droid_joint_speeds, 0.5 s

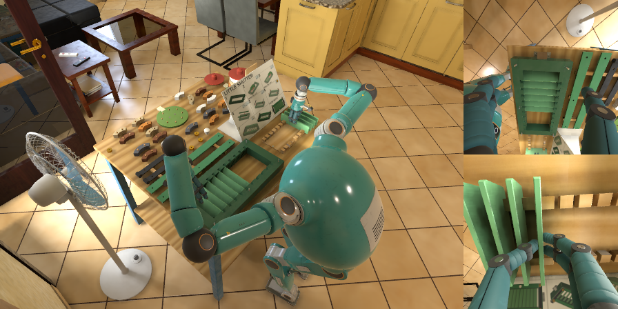R joints 142 131 -108 130 98 -91 -56, 330 -439 57, 1 0 -100, 11 99 1, 2, tips 0 -10 145, 12 9 146, -12 9 147. L joints 152 101 -90 108 -57 107 38, 411 329 244, -2 -10 -99, 99 -11 -1, 126, tips 0 75 145, 12 -74 147, -12 -74 147. Torso joints 337. Base. Camera -82 760 1122, 38 -55 -74, -82 -57 0

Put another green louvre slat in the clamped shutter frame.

[0.07, -0.02, 0.12, -0.02, 0.10, -0.15, 0.03, 1.00, 0.000, 0.006, -0.006, 0.000, -0.006, -0.003, 0.000, -0.005, -0.004, 0.00, 0.00, 0.00, 0.00, 0.00, 0.00, 0.00, 0.00, 0.000, 0.000, 0.000, 0.000, 0.000, 0.000, 0.000, 0.000, 0.000, 0.000, 0.000, 0.000, 0.000]
